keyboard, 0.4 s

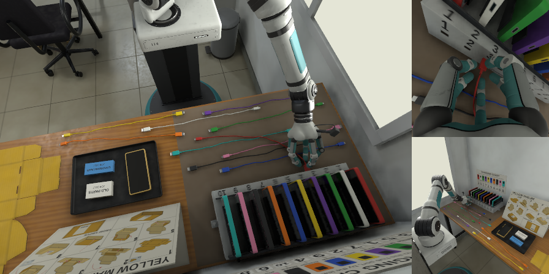R 345 743 215, 13 60 -79, -97 24 2, 33, tips 0 -24 148, 27 -9 146, 16 22 146, -11 19 148, -22 -6 147. Base. Camera 1599, -2 92 39, 100 2 0

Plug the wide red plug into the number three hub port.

> a2 r8 w10 z26 thumb 0 -1 0 index -2 0 0 ring 0 -1 -1 little 0 0 -1
